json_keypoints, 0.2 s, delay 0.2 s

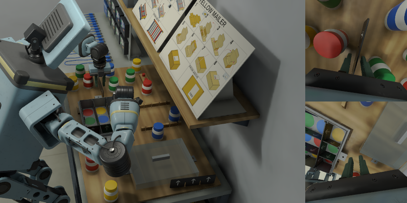R 335 -341 130, 0 0 -100, 34 -94 0, 18. L 490 116 49, 0 0 -100, 93 -36 0, 28. Base. Camera -316 -1271 1208, 51 59 -62, 79 -60 8
{"right": {"points": [335.3, -341.2, 250.2, 328.7, -323.2, 130.2, 341.4, -358.7, 130.1]}, "left": {"points": [489.9, 116.0, 168.6, 512.6, 107.3, 48.7, 467.5, 124.4, 48.6]}, "base": [0.0, 0.0, 0.000]}

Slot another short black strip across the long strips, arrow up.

{"left": {"points": [490.0, 116.0, 169.3, 499.4, 112.3, 49.3, 480.7, 119.4, 49.3]}}
